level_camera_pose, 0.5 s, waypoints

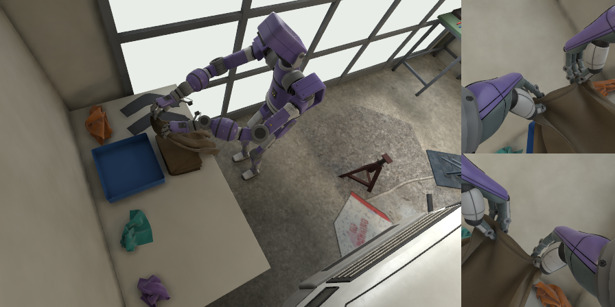R -232 1213 844, -47 76 -44, -61 -64 -46, 0, tips 17 47 121, 26 57 126, 3 53 124, -13 50 122. L -171 1212 742, -63 77 -12, 74 64 22, 0, tips 22 -45 123, 31 -57 126, 4 -54 124, -12 -51 121. Base. Camera 1469, 13 87 47, 99 -15 0
R442803461453576456439436454000t500500500i500500500m500500500r500500500 L457803435437577488574564522000t500500500i500500500m500500500r500500500 B500500500

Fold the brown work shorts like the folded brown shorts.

Rt502526485i493479490m501492496 Lt499470483i489521491m500506496
